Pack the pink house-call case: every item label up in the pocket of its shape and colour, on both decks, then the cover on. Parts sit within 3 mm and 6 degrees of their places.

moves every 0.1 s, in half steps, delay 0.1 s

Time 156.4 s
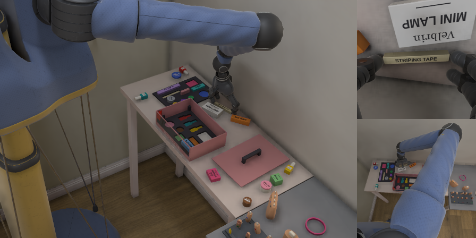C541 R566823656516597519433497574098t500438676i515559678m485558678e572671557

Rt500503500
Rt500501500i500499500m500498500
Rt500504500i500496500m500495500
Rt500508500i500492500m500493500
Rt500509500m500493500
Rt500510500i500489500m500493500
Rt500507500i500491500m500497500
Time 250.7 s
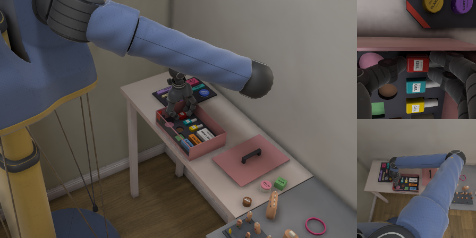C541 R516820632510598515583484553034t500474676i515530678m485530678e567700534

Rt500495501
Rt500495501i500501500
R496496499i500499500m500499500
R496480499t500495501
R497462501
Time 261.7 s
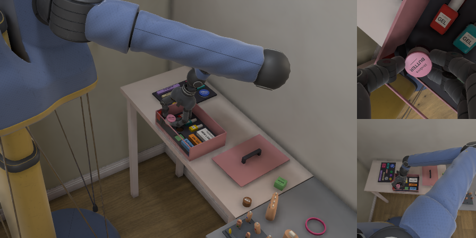C541 R505816620465592516583539461034t500472677i515528678m485528678e573681520

R498504499
R497506501
R497506501
R496504499
R496502499
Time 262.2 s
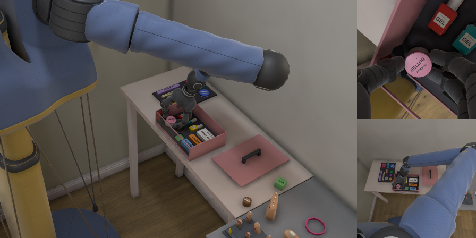C541 R505818620465592516583539461034t500472677i515528678m485528678e573682520

hold
hold
Rt500507498i500494499m500494498
Rt500502500i500498500m500498500
Rt500499500i500501500m500501500
Rt500498500i500502500m500502500
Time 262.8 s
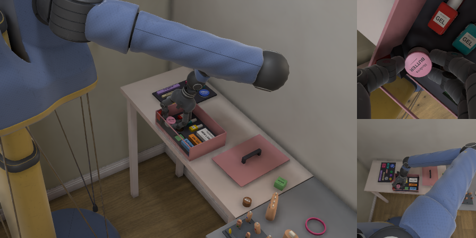C541 R505818620465592516583539461036t500471677i515529678m485529678e573682520

Rt500497500i500503500m500503500
Rt500497500i500504500m500504500
Rt500497500i500502500m500503500
Rm500501500
R497494501
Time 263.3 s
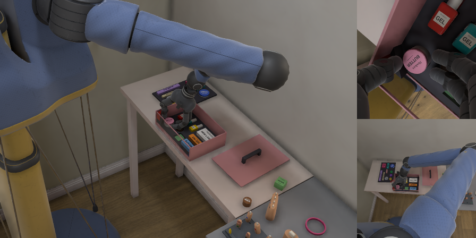C541 R505818620465592516583539461044t500467677i515532678m485533678e573682520

R497478501
R497460501t500499500
R498452499e507468492
R498454499
R497470501
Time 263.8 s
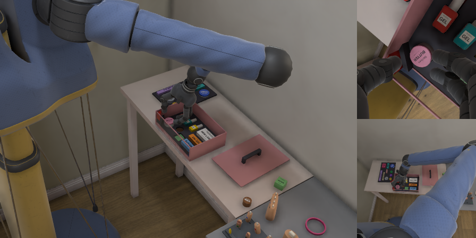C541 R506809620465592517583538460045t500466677i515532678m485533678e574676519

hold
hold
hold
hold
R496496500
hold
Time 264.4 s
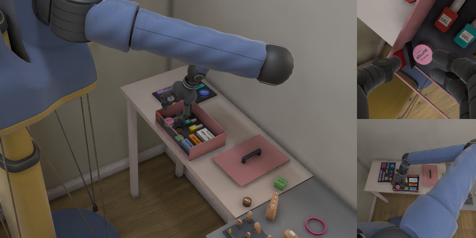C541 R505808620465592516583539461045t500466677i515532678m485533678e574676519

R496496500
hold
R496498500
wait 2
R499476497498502499500t500502499i500499499m500498499
R503454491498504499500t500506499i500496499m500496499
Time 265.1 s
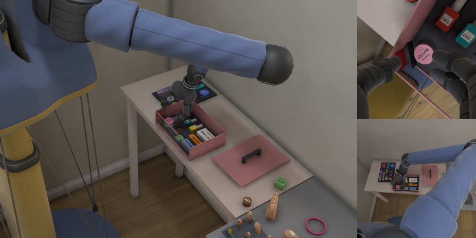C541 R505806620465592516583538460044t500466677i515532678m485532678e574675519

R522448468496510499500t500502500i500499500m500499500
R542452439492514497500t500504499i500497500m500497500
R557468414489518496500t500501500
R565488405489522496500t500503500e486470403
R568498401487524495500t500499500i500501500m500501500e483472406
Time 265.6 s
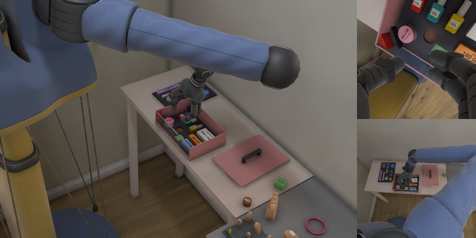C541 R516796605470594515578533447036t500470676i515529678m485529678e574667503

R568498401488526493500t500499500i500500501m500500501e477478406
R568498401488528493500e473478405
R567498399486530493500i500499500m500499500
R566496401486530491500
R568496401486530491500
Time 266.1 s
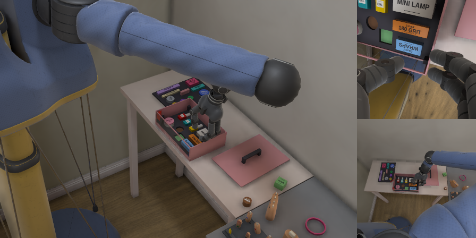C541 R538796574480597511560521423036t500470676i515528678m485528678e565660471

R568498401488530491500e464484425
R568498401488532491500e463480427
R570496402489532490500
R568496401489530490500
R566498401491528490500
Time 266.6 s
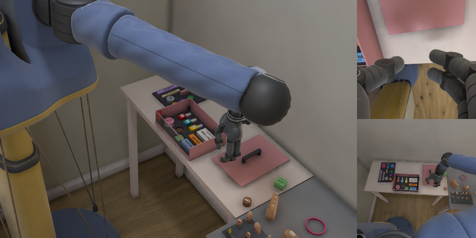C541 R559796546490599505535509407036t500470676i515528678m485528678e553655449

R566500401493526491500
R568504401493526491500
R564512408493524491500
R550540427495520492500
R534566449496516492500
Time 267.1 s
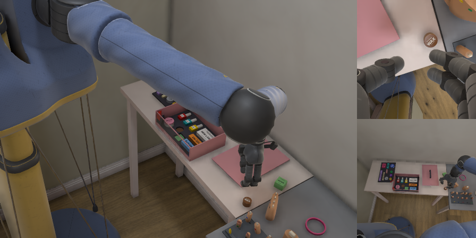C541 R577802520497600502512502401036t500470676i515528678m485528678e544655436

R518562475498510495500e517506519
R503544492497504497500e519506524
R499518502
R493504502501500498500
hold
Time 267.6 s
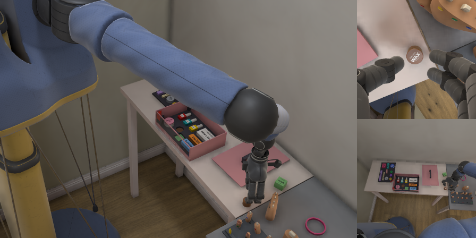C541 R580812517500600500507500400036t500470676i515528678m485528678e546656439

hold
R497482501
R497464501
R497446501
R497438501
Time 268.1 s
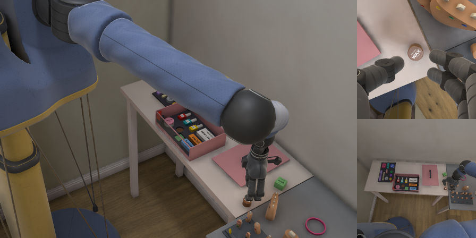C541 R580805517500600501507501400036t500470676i515528678m485528678e543655436

R496448500
R498462499
R497480501
R499492502
hold
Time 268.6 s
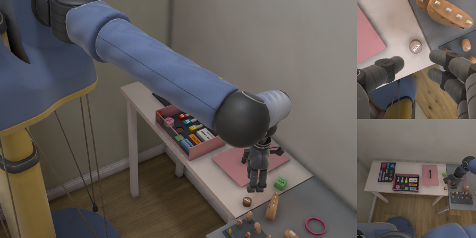C541 R580797517500600501508501400036t500470676i515528678m485528678e541653433

R497496501
R496494500
R497482501
R500476500
R503506499
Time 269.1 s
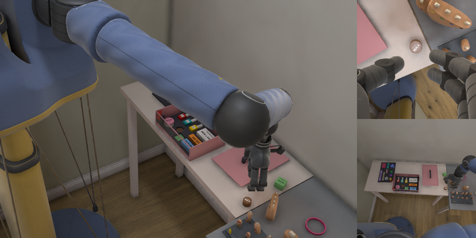C541 R580795517500600501508500400036t500470676i515528678m485528678e540653432

R507546498
R504564500
R500564500
R497550501
R496530499
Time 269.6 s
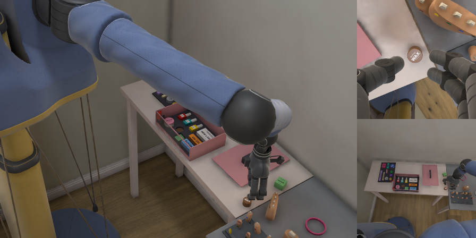C541 R582810517499600500508500400036t500470676i515528678m485528678e546656439

R496512500
R496500500
hold
hold
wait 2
R498496499
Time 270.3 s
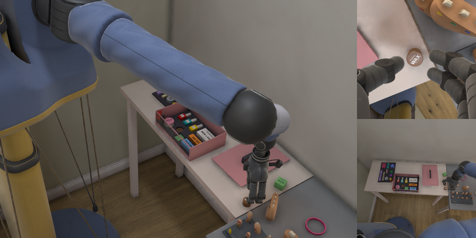C541 R581812517500600500508500400036t500470676i515528678m485528678e546657439

R500496500
hold
hold
hold
R496482499
R496464499
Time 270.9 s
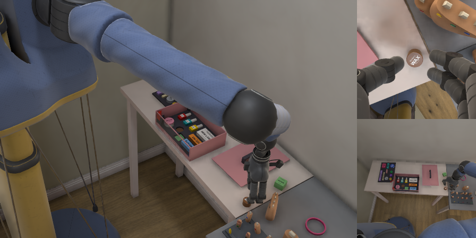C541 R582812517500600500508500400036t500470676i515528678m485528678e545657438

R496446500
R497438501
R497446501
R497462501
R497482501
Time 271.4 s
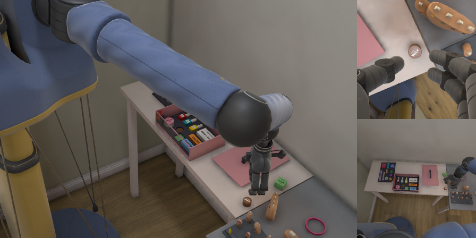C541 R582798517500600501508501400036t500470676i515528678m485528678e541654433

R497494501
hold
hold
hold
hold
hold
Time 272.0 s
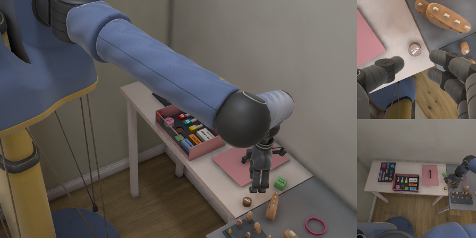C541 R581797517500600500508500400036t500470676i515528678m485528678e541654433

R496496500
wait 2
R495480502
R492472504
R487506506
R485550505e525506526
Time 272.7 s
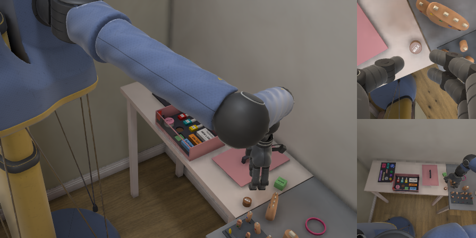C541 R580796517500600501508500400036t500470676i515528678m485528678e541654433

R490572505
R497570503
R496556499
R496532499
R494514498
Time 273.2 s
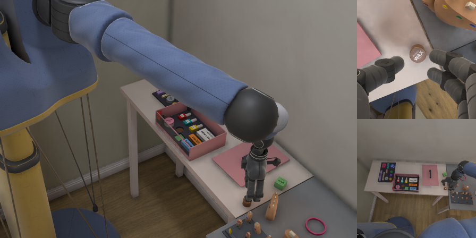C541 R579812518500600500508500400036t500470676i515528678m485528678e546656440

hold
hold
hold
hold
hold
R497510501
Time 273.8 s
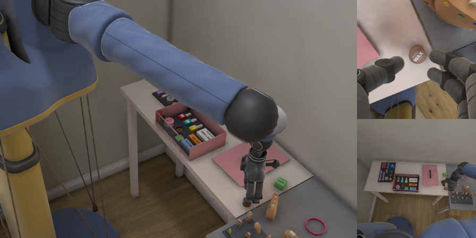C541 R579814518500600500508500400036t500470676i515528678m485528678e547657440

R499522502
R500528500
R498530499
R497522501
R497514501
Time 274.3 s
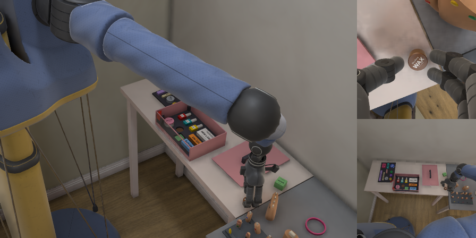C541 R579821518500600500508500400036t500470676i515528678m485528678e550659444

R496506499
hold
hold
hold
hold
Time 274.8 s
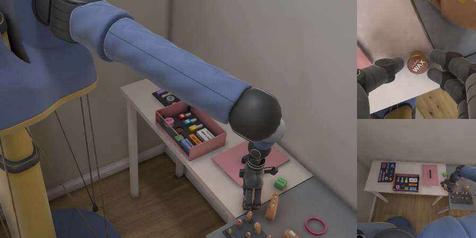C541 R579823518500600500508500400036t500470676i515528678m485528678e550660445

hold
R499496502
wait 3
Rt500507500i500492500m500495500
Rt500510500i500490500
Rt500505500i500495500m500495500
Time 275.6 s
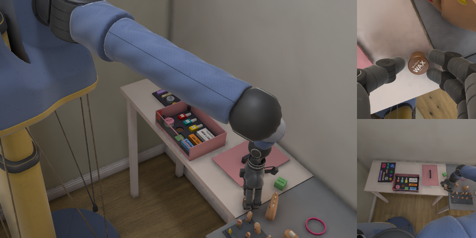C541 R580823518500600500508501400026t500475676i515523678m485525678e550660445

Rt500499500m500499500
Rt500502499i500498499m500497499
Rt500507498i500495498m500495498
Rt500510497i500493498m500493498
hold
R497486501t500509497i500493498m500493498
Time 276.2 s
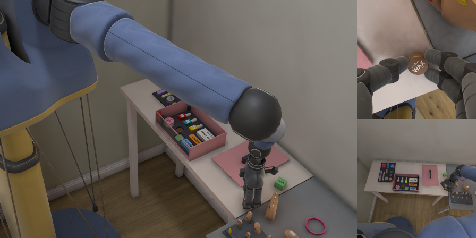C541 R580823518500600500508501400023t500477676i515521678m485524678e550660445

R497466501m500492498
R494440504
R487414512498498499500
R476406532498496499500
R460412558499496502500
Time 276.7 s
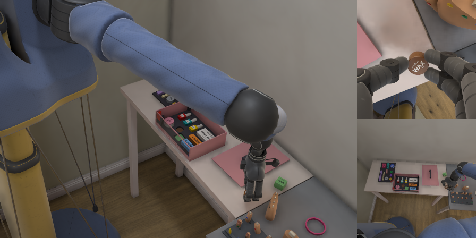C541 R578808520501600500509500400023t500477676i515520678m485523678e545656438

R447436581499494502500e523494530
R438466594499492502500e541498556
R432486603499492502500
R430494604500492500500
R430498602500492500500t500506498i500497499m500495498
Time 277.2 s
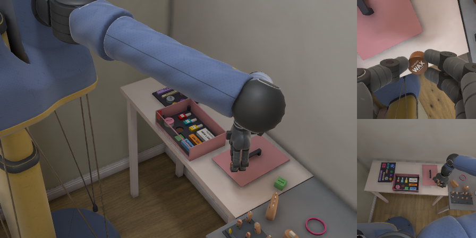C541 R562796544500600500515500401022t500477676i515519677m485523678e556656453

R427498599499492502500e552512596
R429496602500492500500e550512601
R430496602502492501500m500495499e542516605
R429498602501492503500e539518608
R430498602500492500500e536520616
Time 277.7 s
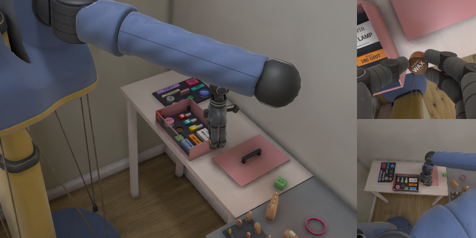C541 R543796572500600500522500403022t500477676i515520677m485524678e570660484

R430498602500492500500e531520620
R430496602502492501500e522518621
R429500600502492501500e515520623
R429510600500494500500e510524629
R439530586500494500500
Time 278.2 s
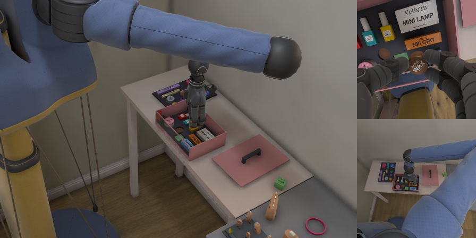C541 R524797601500600500530500405022t500477676i515520677m485524678e576666522

R451560569500494500500
R467574543502496501500t500507498m500493498
R484568520t500508497i500496499
R495552502t500509497i500495499m500492498
R496536499
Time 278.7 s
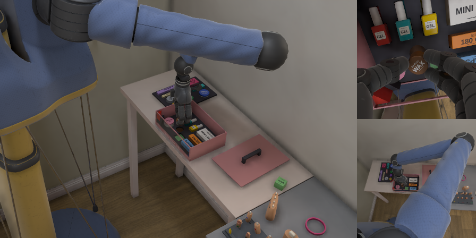C541 R515814614500600500533500406022t500477676i515520677m485523678e573679538

R498520499501500498500t500507498i500496499m500493498
Rt500506498i500497499m500494498
hold
hold
R498500499
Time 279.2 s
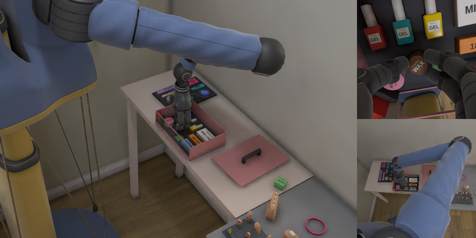C541 R515818614500600500533500406022t500477676i515520678m485523678e572681538

R498504499
R498506499
R498508499
R497508501
R497506501
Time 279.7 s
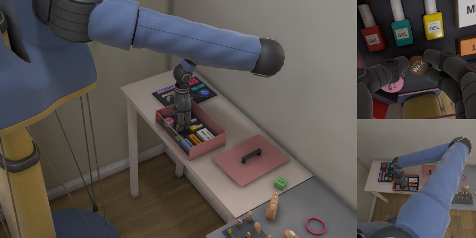C541 R515820614500600500533500406022t500477676i515520678m485523678e572683538

R498502499
hold
Rt500507498i500495499m500493498
Rt500508497i500495498m500492497
Rt500507498i500496499m500494498
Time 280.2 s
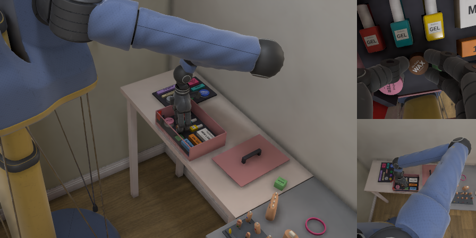C541 R515821614500600500533500406022t500478676i515520678m485524678e572683538

Rt500502500i500499500m500498500
Rt500499500i500501500m500501500
Rt500498500i500502500m500502500
Rt500496500i500503500m500503500
Rt500495500i500504500m500504500
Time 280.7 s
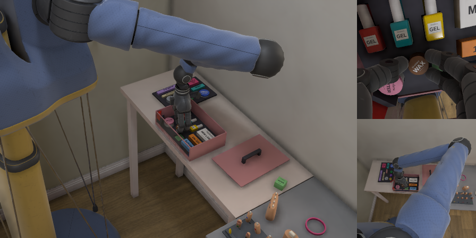C541 R515821614500600500533500406027t500475676i515522678m485526678e572683538

Rt500491500i500511500m500508500
Ri500509500m500505500
hold
hold
R497494501
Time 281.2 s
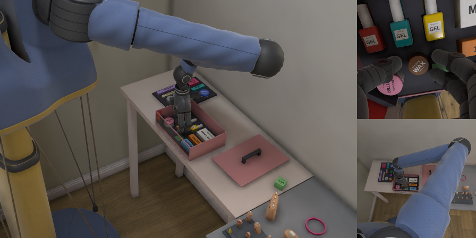C541 R515821614500600500533500406044t500466676i515532678m485532678e572683538

R497478501e505482498
R498456499500502500500
R509426493500508500500
R521406482500512500500
R549412460500516500500
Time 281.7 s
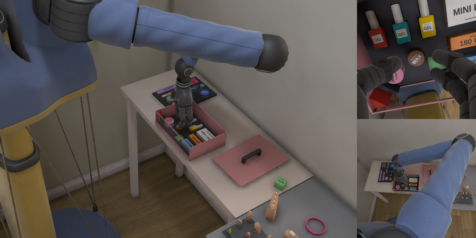C541 R518806612500600501528501404044t500466676i515532678m485532678e574674533

R575432442497520501500e510440397
R592462429497524501500e502454386
R598484425498526499500e493474380
R600494424500528500500e484482386
R602496425500530500500e481484391
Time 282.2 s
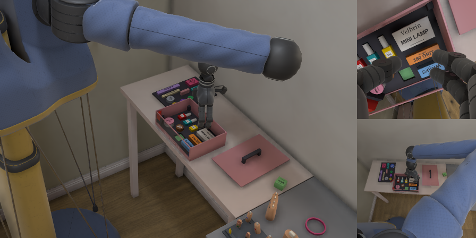C541 R543797594500600500505500400044t500466676i515532678m485532678e574662502

R599498423499530497500e479486401
R599498423499530497500e477486411
R598496425500530500500e475488416
R599496423500532500500e474492425
R601496422499532497500e475494433
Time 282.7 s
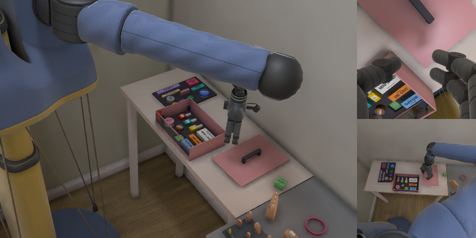C541 R572797572499600500475500403044t500466676i515532678m485532678e568659477

R598496425499530497500e480492450
R598496425499528497500e482494457
R600496424501526498500e482498461
R598502425501524498500e487498472
R595510426499524497500
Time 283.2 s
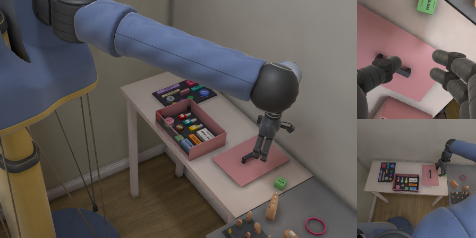C541 R598797553499600500453500412044t500466676i515532678m485532678e563657466

R577536441499520497500
R551562459499514497500
R527562480499508497500
R507546494501506498500
R496522500
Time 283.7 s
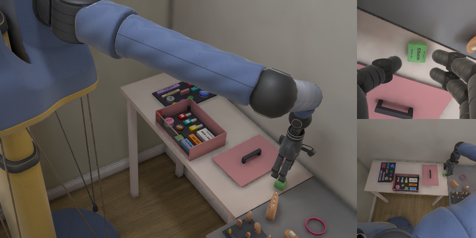C541 R614811541499600500440500420044t500466676i515532678m485532678e563662467

hold
hold
hold
R498512499
R499524497
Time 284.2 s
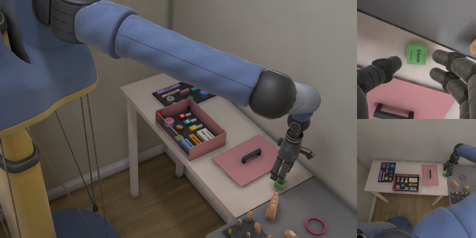C541 R614813541500600500440500420044t500466676i515532678m485532678e563663468

R498528499
R497528501
R496522500
R497512501
R498504499e507502515
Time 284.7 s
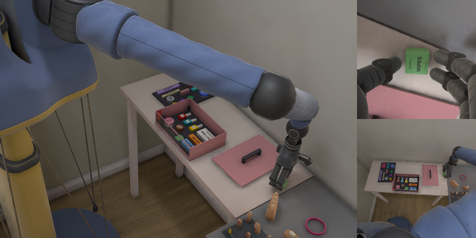C541 R614821541500600500440500420044t500466676i515532678m485532678e564666471

R496500499e506500513
Re500504504
hold
hold
Rt500503501i500495500m500495500
Rt500510501
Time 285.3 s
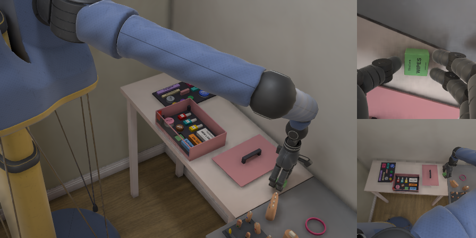C541 R614821541500600500440500420044t500466676i515532678m485532678e564666471

Rt500505500i500495500m500495500
Rt500506500i500495500m500495500
Rt500503499i500498499m500498499
Rt500507498i500496499m500496499
Rt500511496i500493498m500493498
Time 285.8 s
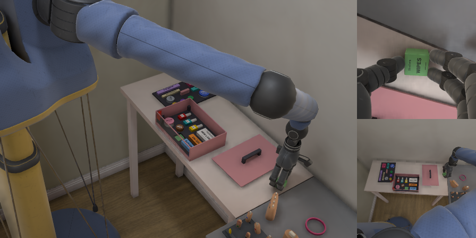C541 R614821541500600500440500420033t500472677i515528678m485528678e564666471

Ri500492498m500492498
R497492501t500511497
R497474501t500510497i500491498m500491498
R496452500498498499500
R488426504498492499500
